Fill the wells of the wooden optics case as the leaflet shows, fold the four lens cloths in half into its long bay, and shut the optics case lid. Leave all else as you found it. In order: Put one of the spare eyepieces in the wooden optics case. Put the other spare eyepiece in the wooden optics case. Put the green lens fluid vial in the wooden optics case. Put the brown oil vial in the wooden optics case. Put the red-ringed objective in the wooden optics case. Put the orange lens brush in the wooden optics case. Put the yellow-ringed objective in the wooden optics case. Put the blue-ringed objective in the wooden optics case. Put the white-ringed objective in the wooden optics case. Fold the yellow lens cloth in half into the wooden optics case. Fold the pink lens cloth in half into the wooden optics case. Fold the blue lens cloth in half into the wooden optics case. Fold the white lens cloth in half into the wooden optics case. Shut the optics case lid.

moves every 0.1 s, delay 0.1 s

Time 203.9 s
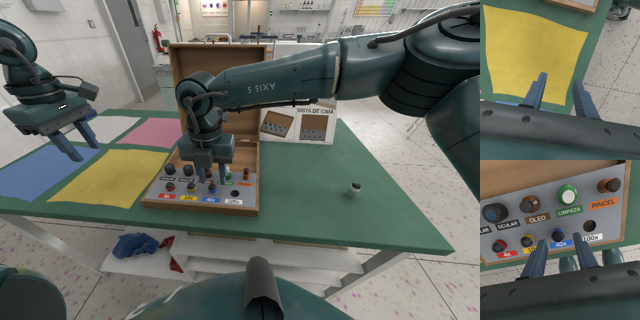C540 R483575319500600500600500490041e556508296 L406562326501600501490501400041e370525262 E506540

R545490499
R546493499
R547496500
R546498500
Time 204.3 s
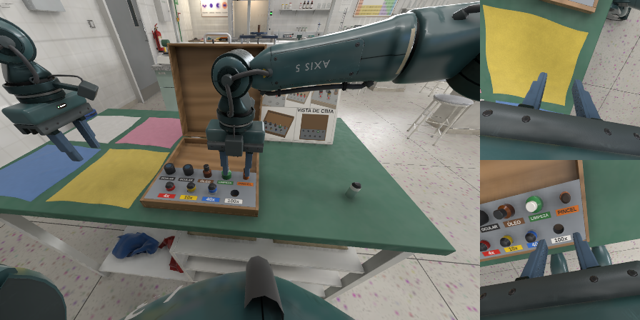C540 R499571318499600500600501490041e569505293 L406562326501600501490501400041e370525262 E506540

R547499500e539499486
R547499501
R546499501
R546500502
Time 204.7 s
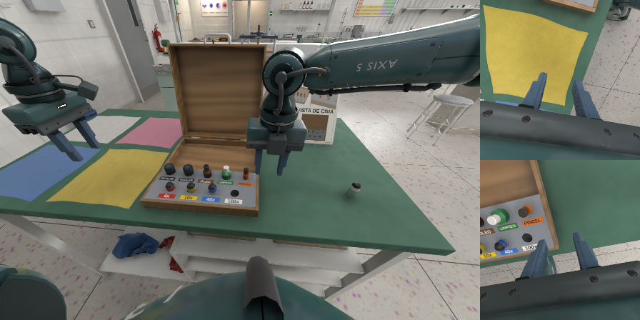C540 R521570318499600500600501490041e591506286 L406562326501600501490501400041e370525262 E506540

R546500502
R546500502e532505479
R547500502
R547499503
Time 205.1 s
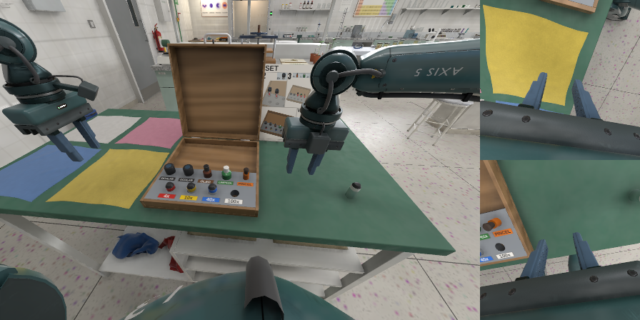C540 R541570319499600500600501490041e605509277 L406562326501600501490501400041e370525262 E506540

R546500503
R546500502500500499500
R546501502e522510477
R546501502e519509477
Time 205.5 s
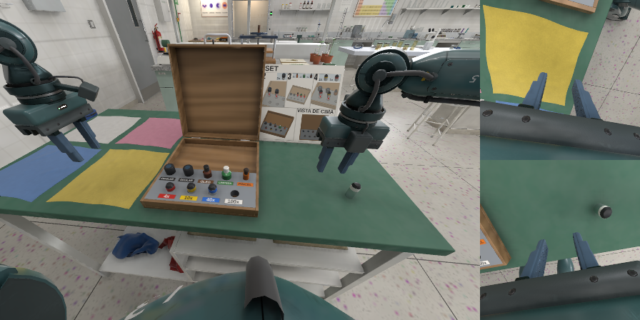C540 R560570320500600500600500491041e616514267 L406562326501600501490501400041e370525262 E506540

R540504502e516510481
R533507501e513510485
R524508501
R516506501
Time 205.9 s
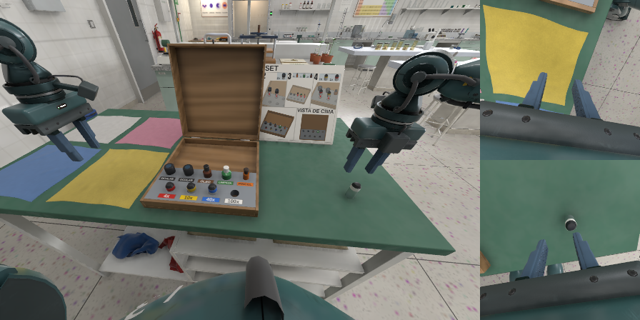C540 R576572320500600500600501491041e621518260 L406562326501600501490501400041e370525262 E506540

R508503500
hold
hold
hold
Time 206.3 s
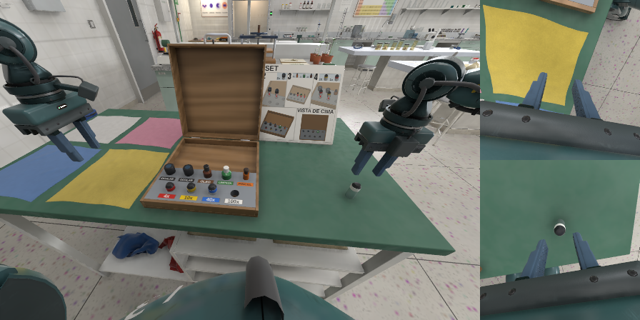C540 R579573320500600500600500490041e622519259 L406562326501600501490501400041e370525262 E506540

hold
R500504500
R499509500
R500515500
R500519500499500500500
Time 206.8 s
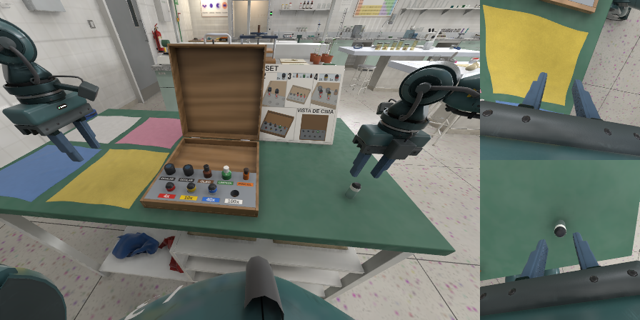C540 R579577321500600500600500490041e622520260 L406562326501600501490501400041e370525262 E506540

R500522499
R499522499
R500519500
R500516500
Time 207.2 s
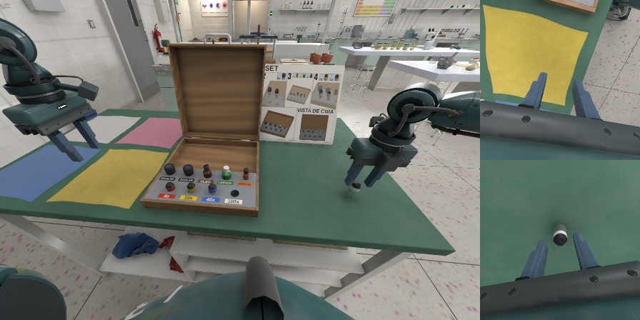C540 R578586320500600499600500490041e623523261 L406562326501600501490501400041e370525262 E506540

R500512500
R500508500
Re499497500
R500501500
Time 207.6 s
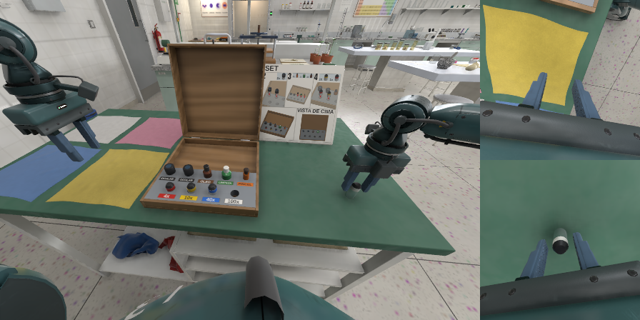C540 R579589320500600499600500490041e623524261 L406562326501600501490501400041e370525262 E506540

hold
hold
R500500500500500500495
hold
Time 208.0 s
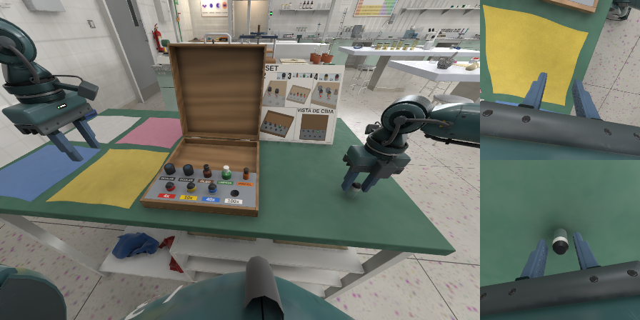C540 R578589320500600500600500490038e623523261 L406562326501600501490501400041e370525262 E506540

R500500500500500500495
hold
R500500500500500500495
hold
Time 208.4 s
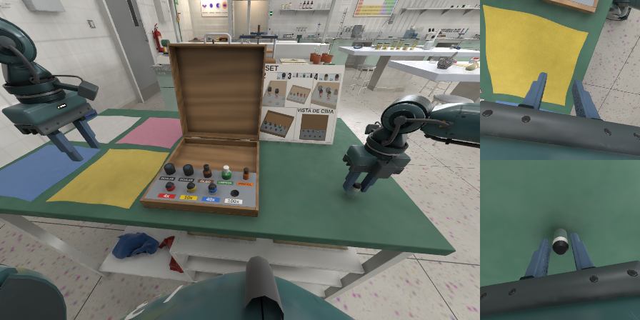C540 R578589320500600500600500490028e623523261 L406562326501600501490501400041e370525262 E506540

R500500500500500500495
hold
R500500500500500500495
hold
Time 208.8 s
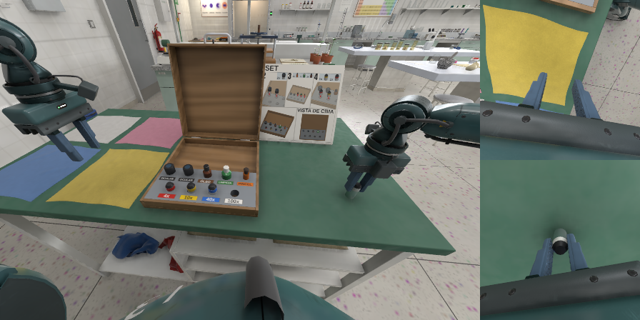C540 R578589320500600500600500490022e623523261 L406562326501600501490501400041e370525262 E506540

R500500500500500500495
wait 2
R500491500
R499481500
R493471500
R485467499
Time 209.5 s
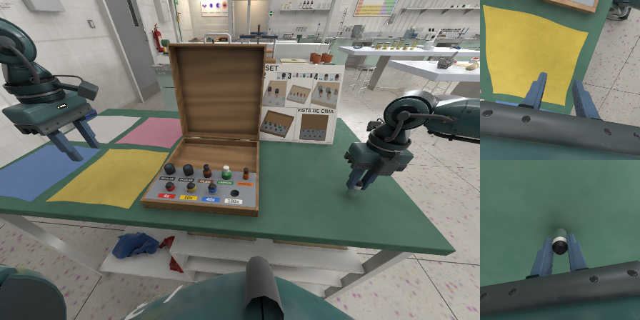C540 R578584320500600500600500490022e622521261 L406562326501600501490501400041e370525262 E506540

R474473498
R464482497
R457490496e482484519
R455494496e479483520
